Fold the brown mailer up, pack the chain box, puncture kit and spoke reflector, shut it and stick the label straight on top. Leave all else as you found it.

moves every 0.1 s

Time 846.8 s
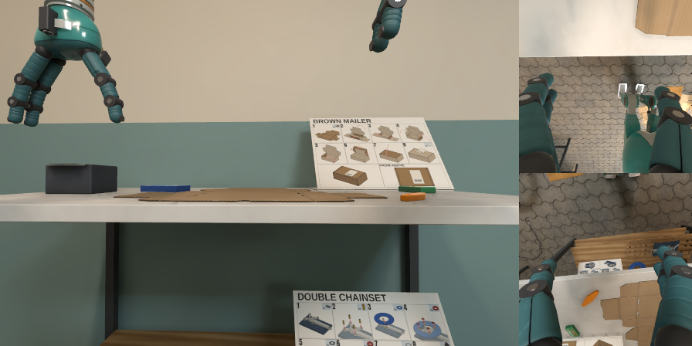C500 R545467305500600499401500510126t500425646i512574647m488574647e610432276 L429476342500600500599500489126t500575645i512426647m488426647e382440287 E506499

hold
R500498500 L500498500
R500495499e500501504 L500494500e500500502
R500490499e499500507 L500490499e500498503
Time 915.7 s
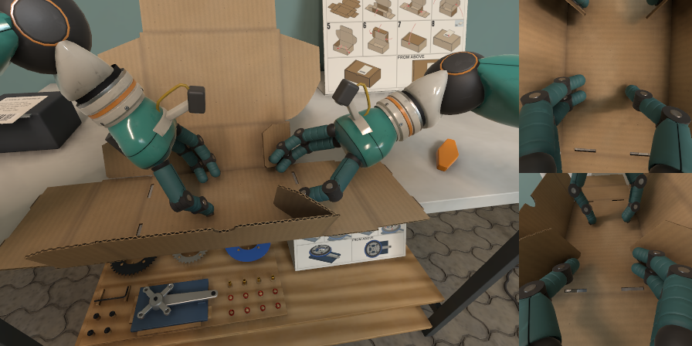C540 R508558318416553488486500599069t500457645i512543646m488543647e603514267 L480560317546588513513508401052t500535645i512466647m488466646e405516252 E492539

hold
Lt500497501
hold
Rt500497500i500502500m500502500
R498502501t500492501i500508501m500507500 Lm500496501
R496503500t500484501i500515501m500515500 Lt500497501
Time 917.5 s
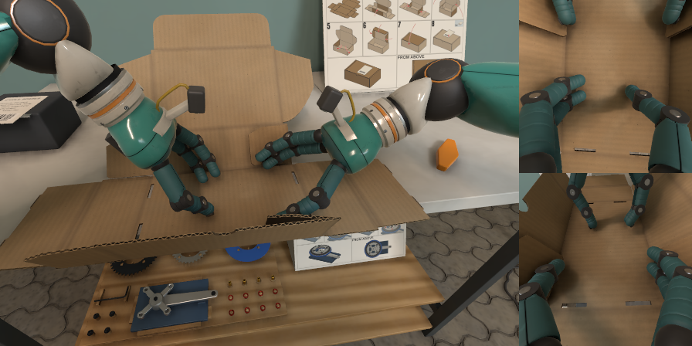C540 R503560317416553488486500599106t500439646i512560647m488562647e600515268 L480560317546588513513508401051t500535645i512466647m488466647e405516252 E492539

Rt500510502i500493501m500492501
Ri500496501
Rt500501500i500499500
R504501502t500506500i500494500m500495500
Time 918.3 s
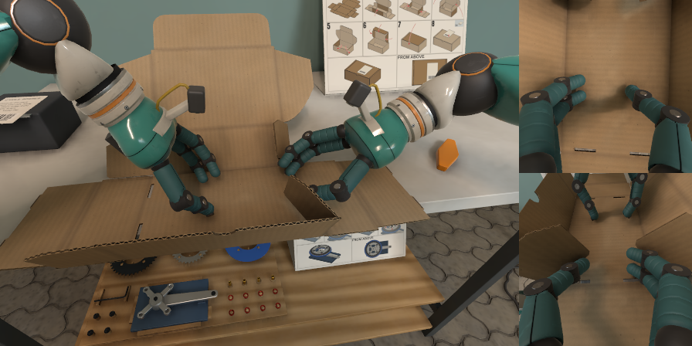C540 R513558318416553488486500599043t500473644i512532646m488534647e605514266 L480560317546588513513508401051t500535645i512466647m488466647e405516252 E492539

R533498505t500515495i500484496m500483496
R530499506t500490503i500502501m500500501
R524501505t500478504i500515502m500514502
R515501504t500478503i500517502m500516502
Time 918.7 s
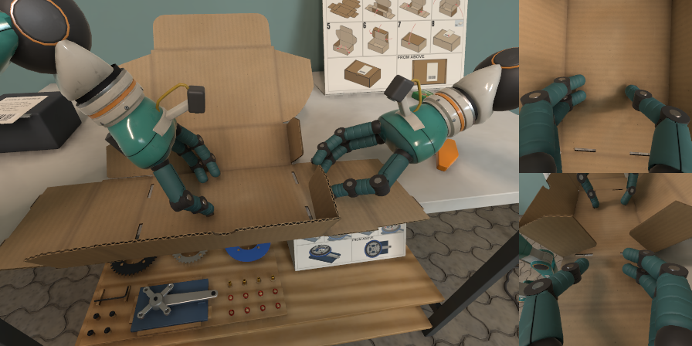C540 R525557319416553488486500599051t500465645i512534647m488534647e610512263 L480560317546588513513508401051t500535645i512466647m488466647e405516252 E492539

R506501502
hold
Rm500502500
R500501502 L500501502500500500500
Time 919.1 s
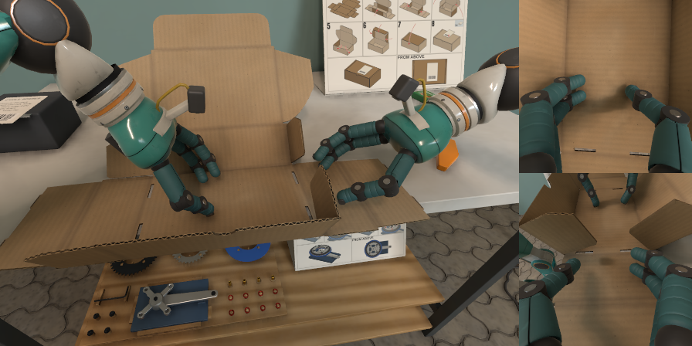C540 R525557319416553488486500599065t500458645i512540647m488540647e610511263 L480560317546588513513508401051t500534646i512466647m488466647e405516252 E492539

Lm500496501
Lt500500501
Lt500501500m500499500
Lt500501499m500502499
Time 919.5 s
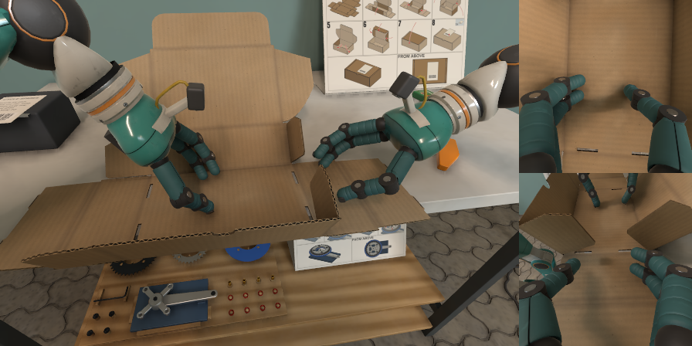C540 R525557319416553488486500599066t500458645i512540647m488540647e610511262 L480559317546588513513508401051t500533646i512466647m488463647e405516252 E492539

R500497499500500498500t500505500i500495500m500495500 Lt500502499m500503499
R501488499501500494500 Lt500502499
R500477500502500490500t500505500i500495500m500495500
R498469500502500486500t500503500
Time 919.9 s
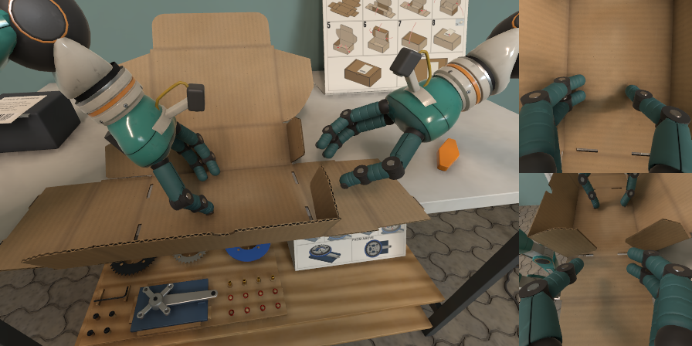C540 R525551319420560489486499599057t500462645i512536647m488536647e613506264 L480559317546588513513508401052t500535645i512466647m488466647e405516252 E492539

R492470499503501483500t500509499i500493499m500493499
R483477500504501482500t500502500i500498500m500498500
R474485501505501483500t500507499i500494499m500494499 L498496498
R467493501506501484500t500497500i500502500m500502500 L494484497500499500500
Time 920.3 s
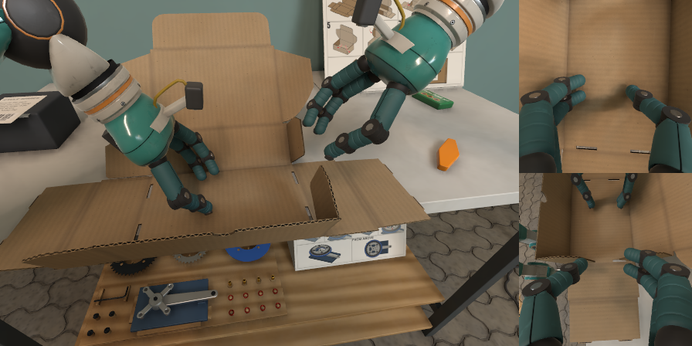C540 R519541319438578494487497599047t500468645i512532646m488532646e611494273 L480559317546588513513508401052t500535645i512466647m488466647e404516252 E492539

R462505499506501486500m500502500 L487472497
R459518498505500489500t500496501 L478464496t500499500
R461530497503500493500 L470462495500500499500t500508500i500491499m500492500
R465536496 L465462494500500498500t500517500i500483499m500483500
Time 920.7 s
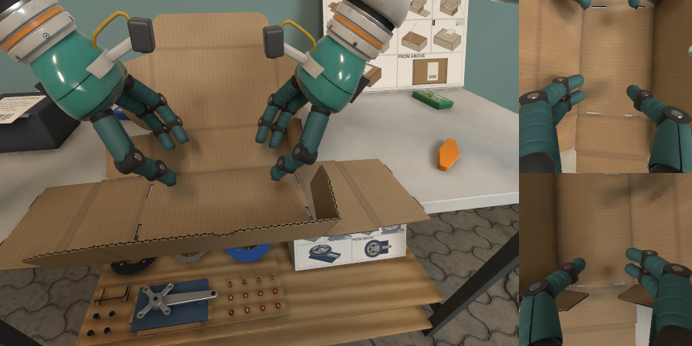C540 R501550318452588501486492599052t500465645i512534646m488533646e597496283 L469542315546587515514509401060t500539645i512462647m488462647e396510251 E492539

R471536496e475518504 L460471490499500495500t500522500i500476500m500476500
R478533496 L454483485498500490500t500518500i500481500m500481500
R486526498 L451494481497501485500t500512500
R492519498 L450500480497501483500
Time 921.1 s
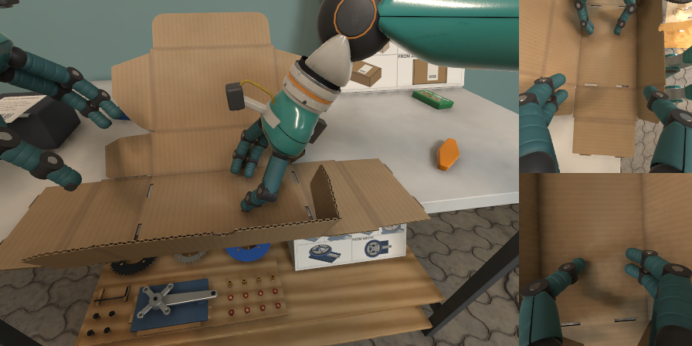C540 R492561318452588501486492599052t500465645i512534646m488534646e587503284 L449535308560579512515504401103t500561646i512441647m488441647e383507238 E492539

R497513499 L457504484498501485500t500504500i500496500m500497500
R499513499 L470509491498501488500t500511500i500489500m500489500
L481511497499500492500t500518497i500484497m500483497
L488510500500500494500t500519494i500480494m500480494
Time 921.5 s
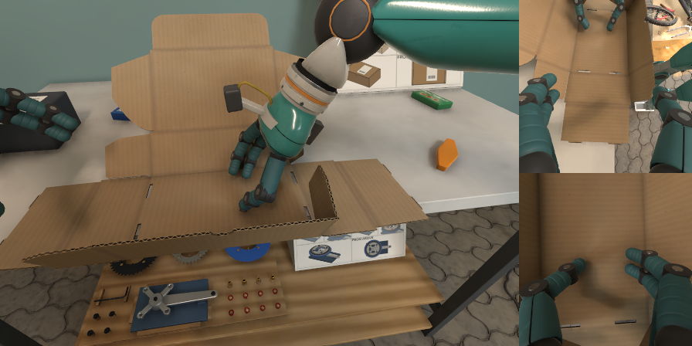C540 R492561318452588500485492599051t500466644i512534646m488534646e586503284 L438538304571569511514501401125t500572645i512430646m488430647e378510227 E492539

Rt500499502m500500501 L492508501500500496500m500486494
L493509501500500496500i500492496
L493510502500500496500t500503498
L494511503500500496500
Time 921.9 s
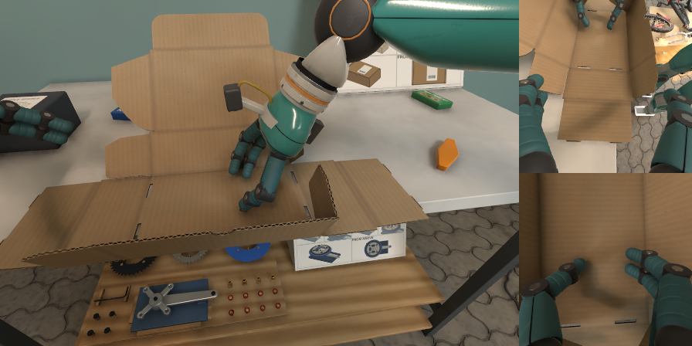C540 R492561318452588499485493599051t500466645i512534646m488534646e586503284 L434542304576564511514500401126t500585640i512416641m488416641e379512225 E492539

Rt500498502 L494510503501500496500
L495510503501500496500
L495510503501500497500
Rt500498502m500501501 L495510503500500497500
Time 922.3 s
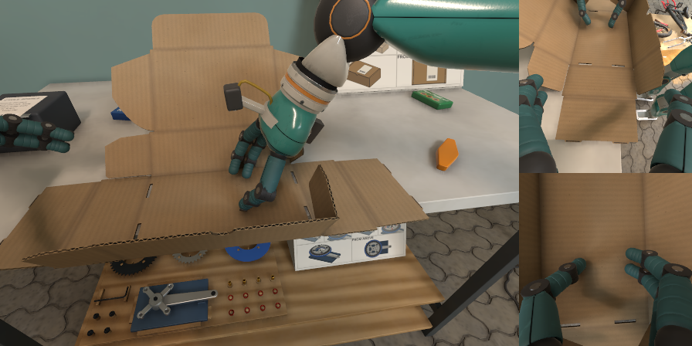C540 R492561318452588499485493599051t500466645i512534646m488533646e586503284 L432546305579560512514500401126t500585639i512416640m488416641e381515224 E492539

L495509502500500497500
Rt500498502 L496508502500500497500
L496507502501500498500
L496506503501500498500
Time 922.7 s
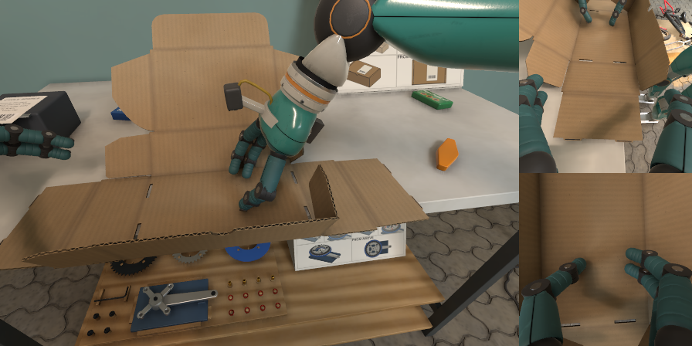C540 R492561318452588499485493599051t500466646i512534646m488533647e586503284 L431549306582556512514501401126t500585639i512416640m488416641e382516224 E492539

L496506502500500498500
Rt500497502 L497506502500500498500
L497505502500500498500
L498504502
